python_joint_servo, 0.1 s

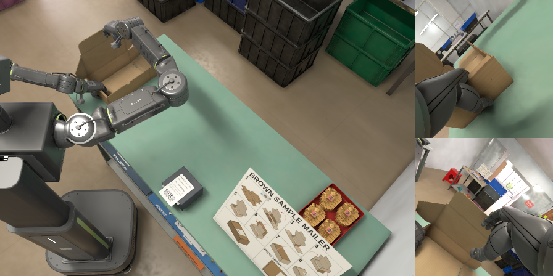R joints 111 69 -105 106 109 -42 -14, 541 -236 1087, 18 18 -97, 68 69 25, 50, tips 12 8 104, 18 71 105, 4 70 105, -11 71 102, -23 73 92. L joints 80 8 -113 93 37 -38 64, 457 -139 820, 5 -7 -100, -60 79 -8, 3, tips 14 -32 104, 17 -48 105, 4 -47 105, -10 -46 102, -23 -48 91. Torso joints 716. Base. Camera -458 -537 2084, 48 -5 -88, -4 -100 4
right.servo_j([1.940, 1.213, -1.829, 1.854, 1.900, -0.738, -0.239])
right.gripper.move(0.050)
right.move_thumb(0.012, 0.008, 0.104)
right.move_index(0.018, 0.071, 0.105)
right.move_middle(0.004, 0.070, 0.105)
right.move_ring(-0.011, 0.071, 0.102)
right.move_little(-0.023, 0.073, 0.092)
left.servo_j([1.394, 0.132, -1.977, 1.626, 0.640, -0.669, 1.118])
left.gripper.move(0.003)
left.move_thumb(0.014, -0.032, 0.104)
left.move_index(0.017, -0.048, 0.105)
left.move_middle(0.004, -0.047, 0.105)
left.move_ring(-0.010, -0.046, 0.102)
left.move_little(-0.023, -0.048, 0.091)
torso.move(0.716)
base.move(0.000, 0.000, 0.000)

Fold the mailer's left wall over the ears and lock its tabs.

right.servo_j([1.914, 1.113, -1.790, 1.763, 1.935, -0.662, -0.246])
right.move_thumb(0.013, 0.008, 0.104)
right.move_middle(0.004, 0.071, 0.105)
right.move_little(-0.023, 0.072, 0.092)
left.servo_j([1.391, 0.132, -1.976, 1.626, 0.636, -0.670, 1.120])
left.gripper.move(0.000)
left.move_thumb(0.019, -0.071, 0.076)
left.move_index(0.016, -0.025, 0.093)
left.move_middle(0.004, -0.036, 0.099)
left.move_ring(-0.010, -0.041, 0.099)
